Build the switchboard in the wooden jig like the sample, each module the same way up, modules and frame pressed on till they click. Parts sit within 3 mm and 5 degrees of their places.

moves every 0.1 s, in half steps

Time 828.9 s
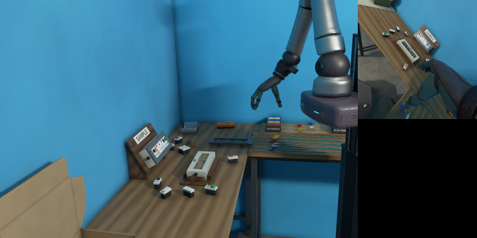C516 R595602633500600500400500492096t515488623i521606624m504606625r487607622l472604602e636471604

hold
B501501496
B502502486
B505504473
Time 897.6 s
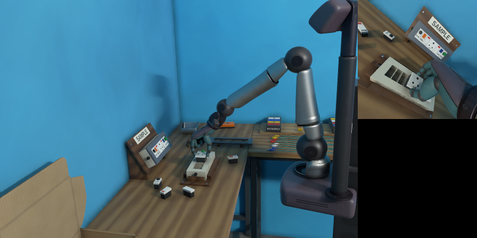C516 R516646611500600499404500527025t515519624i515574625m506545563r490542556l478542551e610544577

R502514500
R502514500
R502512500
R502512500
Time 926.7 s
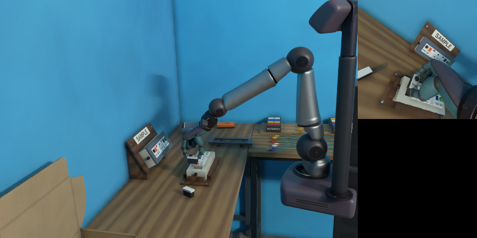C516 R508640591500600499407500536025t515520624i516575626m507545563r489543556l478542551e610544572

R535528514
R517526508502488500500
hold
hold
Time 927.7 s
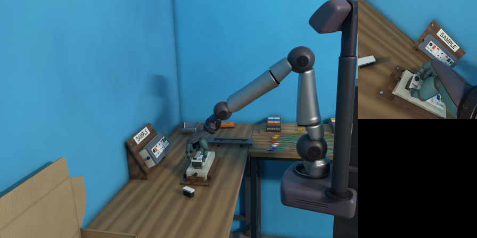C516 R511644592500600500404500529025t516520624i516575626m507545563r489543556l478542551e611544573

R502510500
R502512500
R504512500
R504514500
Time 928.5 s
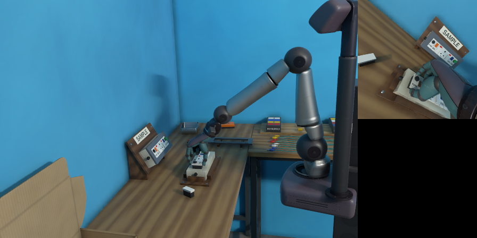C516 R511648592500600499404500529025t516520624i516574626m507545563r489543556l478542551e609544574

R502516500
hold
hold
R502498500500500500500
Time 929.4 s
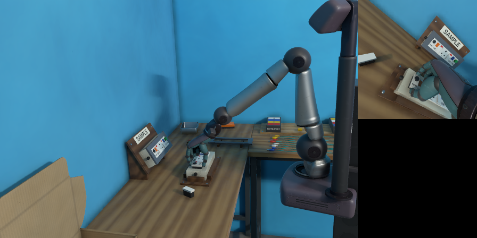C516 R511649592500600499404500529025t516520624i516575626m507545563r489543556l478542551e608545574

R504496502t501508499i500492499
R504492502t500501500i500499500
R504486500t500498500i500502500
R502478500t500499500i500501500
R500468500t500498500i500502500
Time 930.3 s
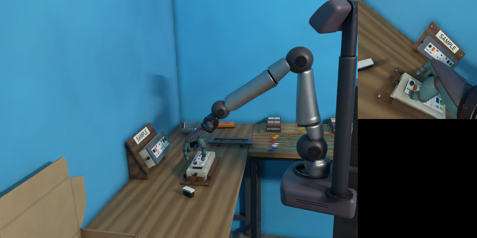C516 R508642593500600499404500528035t515513625i516581626m507544568r490541559l478540554e609544574

R454504515m500500506r500500504l500500502
R469510510r500501503l500500502
R485516506r500500502
R498528502r500500502
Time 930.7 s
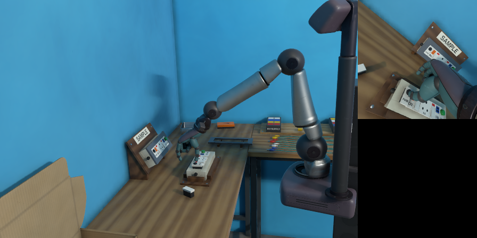C516 R501644595501600499404501528035t515512625i516581626m507544574r490541564l478540557e602546576

R502538500r500500502l501500501
R502544500l501500501
R504546500
R506546501t500502500l500499501
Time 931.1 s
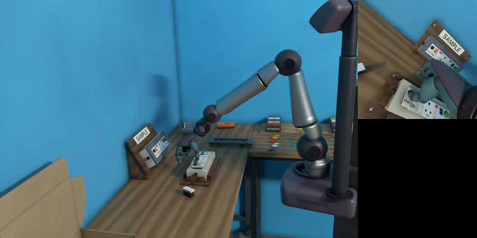C516 R501647595500600499404500528037t514510624i516581626m507544574r490541566l479540558e600546576

R506542501502500500500t501503501i499500500
R504532502
Rt503504501
hold
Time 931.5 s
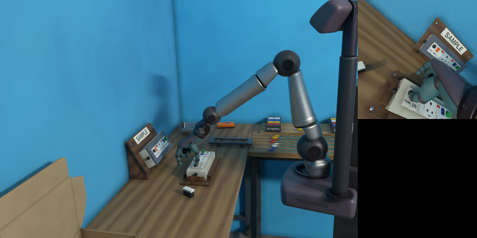C516 R501649595502600500404502528037t514510624i515581626m507544574r490541566l478539559e598547576

hold
R509498507t503505502
R516472520502506504500t503498502i500507500
R538460557502518504500t503483501i500518500
R560456594502534504500t501472497i501523498
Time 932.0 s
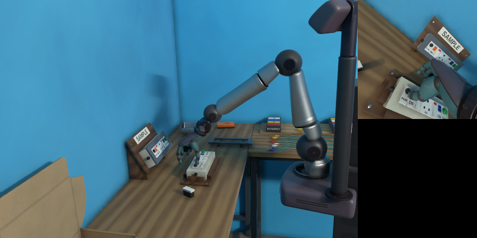C516 R503646598501600500405501531044t517507626i514589626m507544574r490541566l478539559e602546576

R579470618500546502500t499480497
R586484627500554502500
R585494631500558500500
R583496631500562500500t499500500
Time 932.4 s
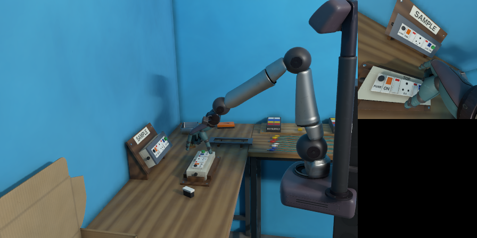C516 R516643618500600499417500557072t516488623i516605624m507544574r490541566l478539559e609544574

R584498629502566500500
R584500627502568500500
R582500626502568500500
R582500626500568500500
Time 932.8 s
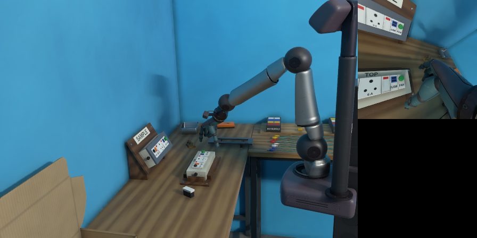C516 R529643639500600499444500583072t515488623i516605624m507544574r490541566l478539559e608544574

R582498626500568498500
R582498626500568498500
R582498628502566498500
R584500629502564500500
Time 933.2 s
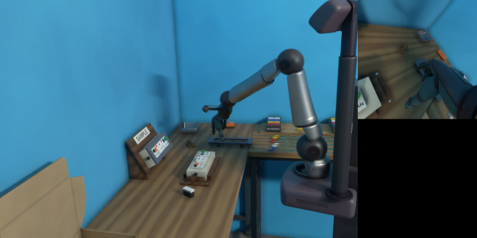C516 R542643660500600499480501598072t515488623i516605624m507544574r490541566l478539559e601546577

R585500631502562500500
R584504629502558500500
R575520615500550498500
R564536594500542498500
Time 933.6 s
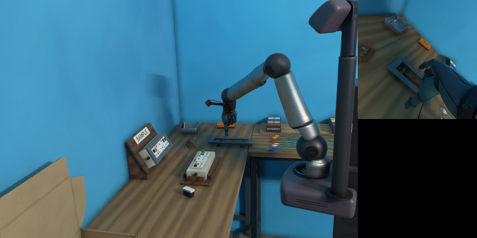C516 R556644682500600500514501599072t515488623i516605624m507544574r490541566l478539559e591551584

R541546559500528500500
R523542529502516500500
R509528509502508500500
hold
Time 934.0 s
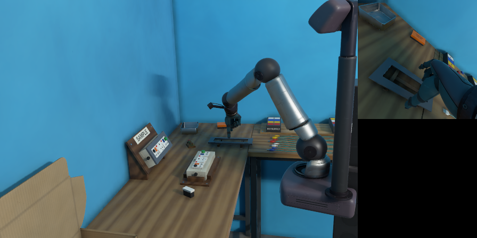C516 R561650689500600500527500596072t515488623i516605624m507544574r490541566l478539559e584555590

hold
R500500500
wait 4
R500498498
hold
hold
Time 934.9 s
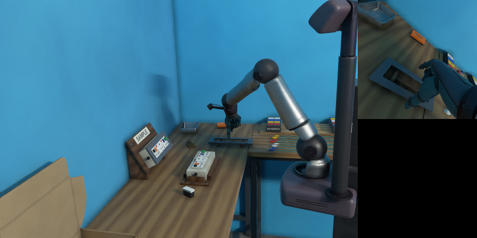C516 R561651689500600500527500596072t515488623i516605624m507544574r490541566l478539559e583555590

R500500498
hold
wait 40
R504524498
R504548498
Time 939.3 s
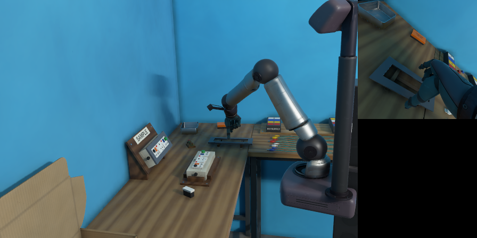C516 R561653689500600500527500596072t515488623i516605624m507544574r490541566l478539559e583555590

R504552498
R502540498
R502522498
R502514500t500511502i500491502
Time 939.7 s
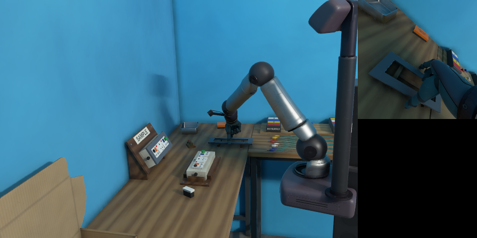C516 R561660689500600500527500596071t515488623i516605624m507544574r490541566l478539559e579558592

R502510500t500510502i500490502
Rt500510502i500489502m500500499r500500499
Rt500504500i500495500m500500501r500500501
Rt500501500i500499500
Rt500507501i500494501m500500499r500500499l501500499
Rt500513502i500488502m500500497r500500497l501501497
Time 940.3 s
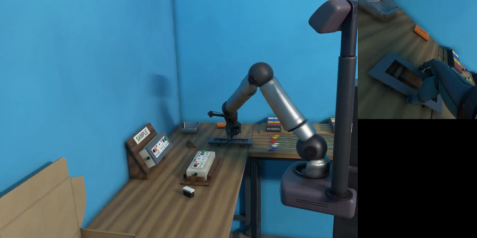C516 R561661689500600500527500596057t515498625i516595626m507544574r490540566l479539559e579559592

Rt500515502i500486502
Ri500486501m500500497r500500497
R502486500t500514501i500486501m500500497r500500497l500500498
R502462498m500500497l500500498
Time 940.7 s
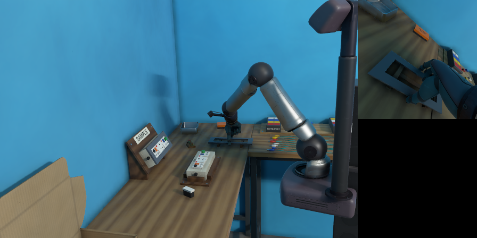C516 R561660689500600500527500596056t515498625i515594626m507544570r490540562l479540556e579558592

R494432485500490500500m500500497r500500497l500501498
R479408459500472500500
R460414429500452500500m500500497r500501497l500501498
R445440399500440500500
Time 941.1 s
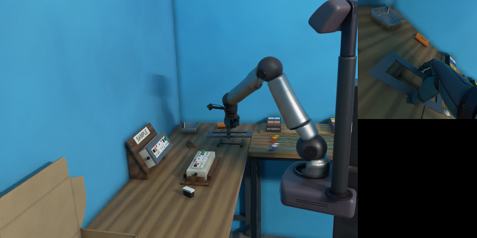C516 R558648684500600500515500599056t515498625i515594626m507544567r490541559l478541554e588552586

R435470382500432500500m500500497r500501497l500501498
R432490375500428500500
R432496375500424500500
R432498377500422500500m500501498r499501499l500500499
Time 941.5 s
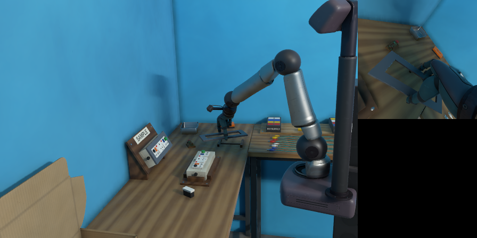C516 R546645664501600500475500597056t515498625i515594626m507544564r490542557l478542552e602546578

R434498378498422502500
R434498378498422502500
R434498378498422502500
R432498375500422500500
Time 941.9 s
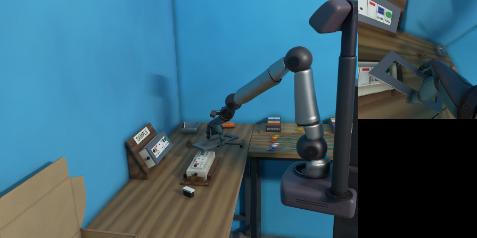C516 R535645644501600500435501576056t515498625i515594626m507545562r490542556l478542551e611544577

R428498373500424500500
R427498369500428500500
R432500375498436502500
R440502390498448502500
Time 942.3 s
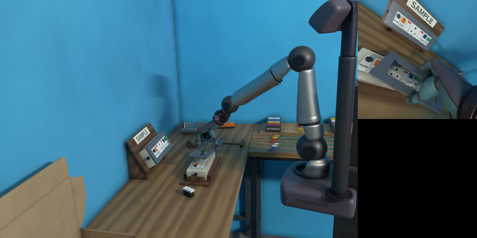C516 R522645620501600501408500539056t515498625i515594626m507545562r490542556l478542551e613544577

R453508416498464502500
R470514446
R485516470
hold
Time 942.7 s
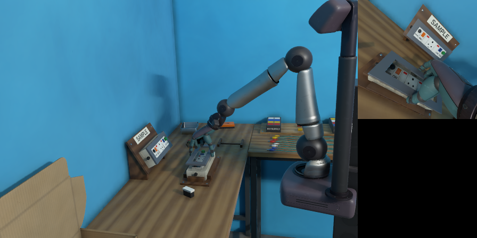C516 R517646611500600501404500528056t515498625i515594626m507545562r489542556l478542551e611544578

hold
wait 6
R502498502
hold
hold
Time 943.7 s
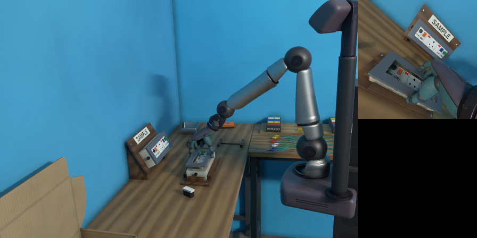C516 R516647611500600500404500528056t515498625i515594626m507545562r490542556l478542551e610544578

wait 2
R502502500500498500500
R502504500
R502508500
R502510498
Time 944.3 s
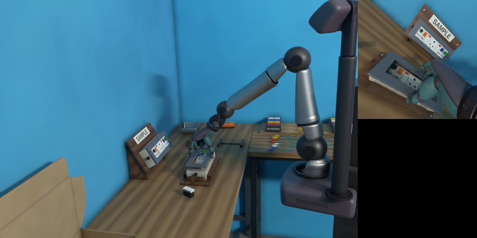C516 R516648611500600500404500527056t515498625i515594626m507545562r490542556l478542551e610545579

R502512498
R502512500502500500500
R502510500
R502510500
